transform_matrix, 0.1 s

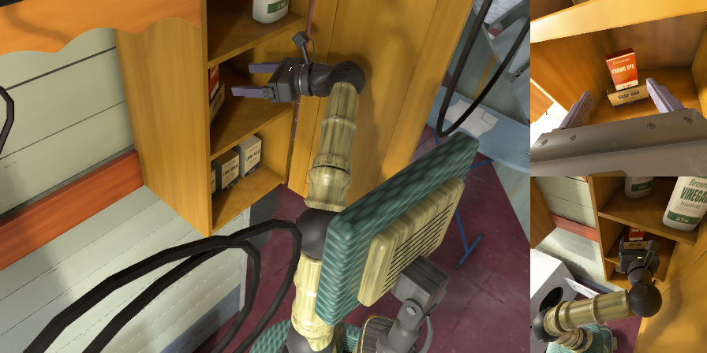R 336 -301 1796, 96 -6 -27, -7 -100 -1, 88. Camera 93 529 2366, 15 -69 -71, -96 -28 6
matrix: 0.265 -0.068 0.962 0.336 -0.023 -0.998 -0.064 -0.301 0.964 -0.005 -0.266 1.796; gripper: 0.088

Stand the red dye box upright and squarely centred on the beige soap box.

matrix: 0.282 -0.111 0.953 0.300 -0.034 -0.994 -0.106 -0.292 0.959 -0.003 -0.284 1.799
